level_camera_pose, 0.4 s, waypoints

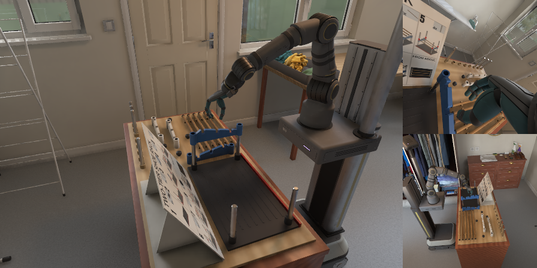R 48 456 892, 4 100 -6, -85 7 52, 30, tips 13 18 104, 20 61 105, 5 61 105. Base. Camera 704, -1 51 86, 100 2 0
R512614473504600494415507552030t500500500i500500500m500500500 B500500500

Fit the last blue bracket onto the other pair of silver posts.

R516613477505600497400505506030
